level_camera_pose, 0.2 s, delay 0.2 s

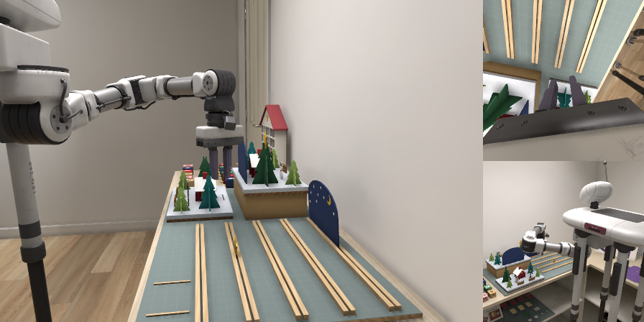R -54 179 825, 0 100 0, -84 0 -55, 24. Base. Camera 334, 0 17 98, 100 1 0
R486545456500600500416500445024 B500500500

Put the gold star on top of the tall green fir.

R492548433500600500403500474024
